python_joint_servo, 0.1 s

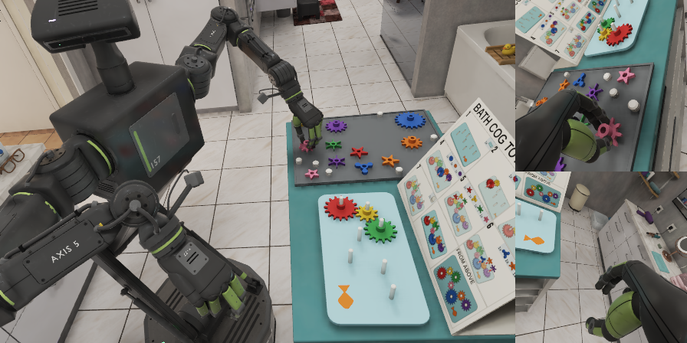R joints 99 72 -83 133 68 -86 68, 410 -267 182, -1 0 -100, 99 -13 -1, 45, tips 15 17 124, 24 76 125, 7 77 125, -10 40 66, -22 39 59. L joints 68 110 -90 136 71 -35 14, 303 368 43, -1 1 -100, -94 33 1, 14, tips 15 -32 124, 24 -62 125, 6 -61 125, -10 -40 64, -21 -39 58. Torso joints 399. Base. Camera 685 -500 738, -43 64 -64, 88 46 -12
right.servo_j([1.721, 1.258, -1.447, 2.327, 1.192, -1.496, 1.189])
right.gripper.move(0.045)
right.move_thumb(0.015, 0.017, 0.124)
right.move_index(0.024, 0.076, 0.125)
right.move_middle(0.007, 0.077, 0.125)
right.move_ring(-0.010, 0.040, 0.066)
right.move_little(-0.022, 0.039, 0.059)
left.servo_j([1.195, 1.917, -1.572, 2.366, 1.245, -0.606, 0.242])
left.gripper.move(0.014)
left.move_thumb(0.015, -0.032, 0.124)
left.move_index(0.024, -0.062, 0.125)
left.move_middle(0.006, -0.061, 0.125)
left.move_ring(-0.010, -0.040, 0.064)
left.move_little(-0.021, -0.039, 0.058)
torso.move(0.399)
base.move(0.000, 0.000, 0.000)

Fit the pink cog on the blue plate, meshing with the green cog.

right.servo_j([1.720, 1.258, -1.447, 2.326, 1.192, -1.495, 1.189])
right.move_thumb(0.015, 0.016, 0.124)
right.move_index(0.024, 0.077, 0.125)
left.servo_j([1.227, 1.819, -1.490, 2.386, 1.228, -0.723, 0.357])
left.gripper.move(0.000)
left.move_thumb(0.017, -0.050, 0.118)
left.move_index(0.022, -0.052, 0.122)
left.move_middle(0.006, -0.053, 0.121)
left.move_ring(-0.010, -0.040, 0.061)
left.move_little(-0.020, -0.039, 0.055)
